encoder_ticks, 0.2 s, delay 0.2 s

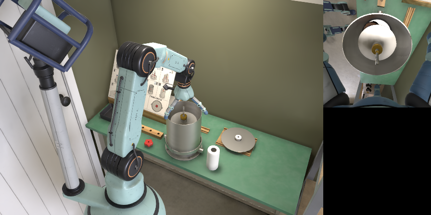R joints 14 12 110 3 51 17, 414 -105 266, 0 0 -100, 84 -55 0, 142, tips 0 -108 128, 94 54 130, -95 55 129. Torso joints 279. Base. Camera -605 -400 1203, 70 28 -65, 33 -94 -5
2210,2183,3298,2078,2627,2246,142,0,-108,128,94,54,130,-95,55,129,279,0,0,2048

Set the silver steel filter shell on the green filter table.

2210,2214,3321,2080,2574,2243,142,0,-109,127,95,55,128,-95,55,128,279,0,0,2048
